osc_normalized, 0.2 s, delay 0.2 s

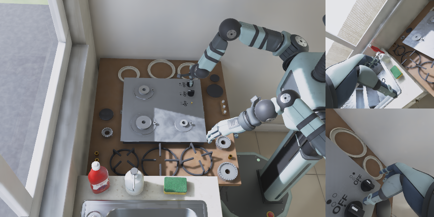R 457 -345 101, -1 -3 -100, -12 -99 3, 54, tips 13 -8 104, 13 81 106, 5 37 63, -8 34 55. L 435 209 437, 0 0 -100, -100 0 0, 81, tips 13 10 103, 18 -89 104, 3 -89 105, -11 -90 102. Base. Camera 730 793 1429, -7 -58 -81, -100 3 6

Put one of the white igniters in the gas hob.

[-0.213, 0.106, 0.011, 0.011, -0.010, -0.168, 0.24, 0.000, 0.044, -0.002, 0.000, -0.042, -0.002, 0.000, 0.000, 0.000, 0.000, 0.000, 0.000, 0.000, 0.000, 0.000, 0.000, 0.000, 0.000, -1.00, 0.000, 0.000, 0.000, 0.000, 0.000, 0.000, 0.000, 0.000, 0.000, 0.000, 0.000, 0.000, 0.000, 0.000, 0.000]
